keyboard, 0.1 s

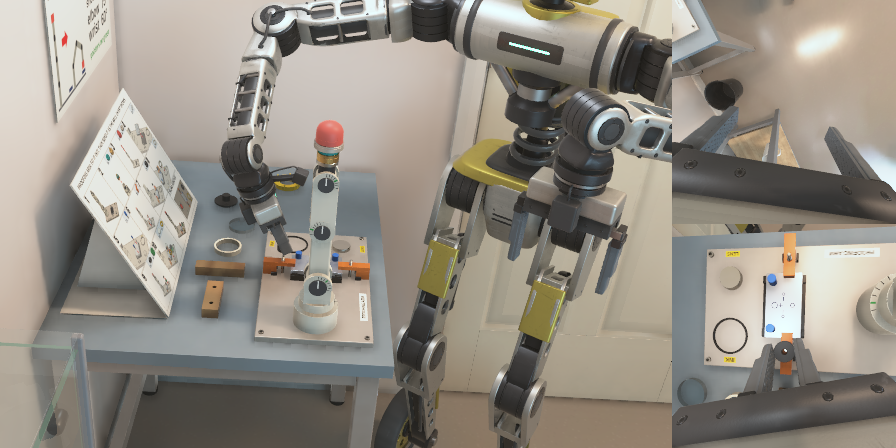R -35 856 1349, 39 91 10, 24 0 -97, 25. L 336 583 905, 0 100 0, 84 0 -55, 110. Base. Camera 936, 4 51 86, 100 -8 0

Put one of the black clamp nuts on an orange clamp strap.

R> f4 s1 x12
